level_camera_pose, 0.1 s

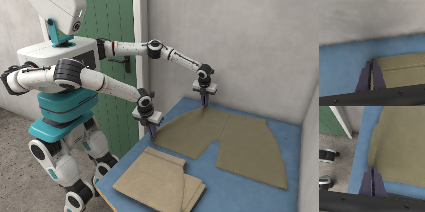R -25 692 926, 16 94 30, 89 0 -46, 4. L 280 704 1249, 16 94 30, 89 0 -46, 7. Base. Camera 1533, 0 50 87, 100 -1 0
R494673482516594530589500454004 L570676562516594530589500454007 B500500500

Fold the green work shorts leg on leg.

R494669481516594530589500454000 L570674563515594530589500454008
